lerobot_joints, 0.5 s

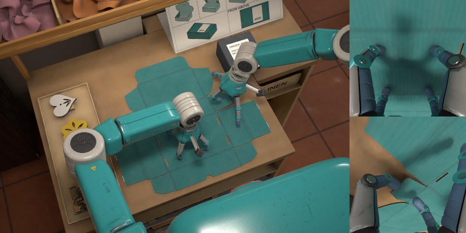R joints 94 37 -111 82 117 -44 -41, 503 -109 20, 0 24 -97, -1 97 24, 32, tips 0 -24 112, 96 0 108, 0 21 111, -96 0 108. L joints 77 29 -83 96 -101 78 -140, 409 52 14, 0 0 -100, -73 68 0, 103, tips 0 58 123, 58 0 123, 0 -58 123, -58 0 123. Torso joints 467. Base. Camera -56 225 1168, 43 -13 -89, -33 -94 -2
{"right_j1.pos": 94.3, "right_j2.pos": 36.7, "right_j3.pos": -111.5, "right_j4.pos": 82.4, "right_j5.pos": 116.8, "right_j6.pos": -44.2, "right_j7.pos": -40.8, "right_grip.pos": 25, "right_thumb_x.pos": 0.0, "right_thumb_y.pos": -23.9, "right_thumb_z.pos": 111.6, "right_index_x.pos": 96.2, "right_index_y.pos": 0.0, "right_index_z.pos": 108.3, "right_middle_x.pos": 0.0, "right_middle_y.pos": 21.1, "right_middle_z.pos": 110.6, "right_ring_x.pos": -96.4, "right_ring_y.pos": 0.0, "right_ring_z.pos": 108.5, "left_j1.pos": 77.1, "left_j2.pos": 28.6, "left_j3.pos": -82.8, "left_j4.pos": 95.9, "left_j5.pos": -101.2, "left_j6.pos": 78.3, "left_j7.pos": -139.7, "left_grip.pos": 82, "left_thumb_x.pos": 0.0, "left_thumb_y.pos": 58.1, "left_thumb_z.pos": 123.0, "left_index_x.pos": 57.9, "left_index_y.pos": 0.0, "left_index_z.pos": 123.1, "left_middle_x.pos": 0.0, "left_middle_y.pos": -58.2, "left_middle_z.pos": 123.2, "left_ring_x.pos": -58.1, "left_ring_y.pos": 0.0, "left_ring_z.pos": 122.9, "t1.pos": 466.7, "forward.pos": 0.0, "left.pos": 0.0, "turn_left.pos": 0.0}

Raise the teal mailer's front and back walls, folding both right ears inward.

{"right_j1.pos": 85.3, "right_j2.pos": 44.1, "right_j3.pos": -98.9, "right_j4.pos": 84.7, "right_j5.pos": 124.1, "right_j6.pos": -40.5, "right_j7.pos": -53.2, "right_grip.pos": 15, "right_thumb_x.pos": 0.0, "right_thumb_y.pos": -11.2, "right_thumb_z.pos": 105.3, "right_index_x.pos": 96.5, "right_index_y.pos": 0.0, "right_index_z.pos": 108.0, "right_middle_x.pos": 0.0, "right_middle_y.pos": 21.4, "right_middle_z.pos": 110.7, "right_ring_x.pos": -96.4, "right_ring_y.pos": 0.0, "right_ring_z.pos": 108.6, "left_j1.pos": 76.4, "left_j2.pos": 28.0, "left_j3.pos": -83.5, "left_j4.pos": 95.0, "left_j5.pos": -102.0, "left_j6.pos": 77.5, "left_j7.pos": -140.1, "left_grip.pos": 82, "left_thumb_x.pos": 0.0, "left_thumb_y.pos": 58.6, "left_thumb_z.pos": 123.7, "left_index_x.pos": 57.7, "left_index_y.pos": 0.0, "left_index_z.pos": 124.1, "left_middle_x.pos": 0.0, "left_middle_y.pos": -58.9, "left_middle_z.pos": 122.9, "left_ring_x.pos": -53.9, "left_ring_y.pos": 0.0, "left_ring_z.pos": 123.9, "t1.pos": 466.0, "forward.pos": 0.0, "left.pos": 0.0, "turn_left.pos": 0.0}
